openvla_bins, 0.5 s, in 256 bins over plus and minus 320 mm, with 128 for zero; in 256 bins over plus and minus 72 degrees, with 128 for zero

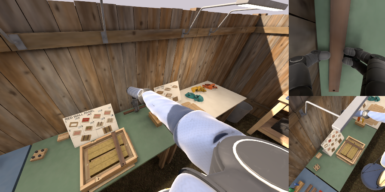R -121 185 1304, 0 80 60, 48 53 -70, 33, tips 0 -29 158, 15 27 159, -15 26 159. Base. Camera 934, 0 -80 -60

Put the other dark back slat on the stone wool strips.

128 116 119 128 128 128 29 128 128 128 128 128 128 128 128 128 128 128 128
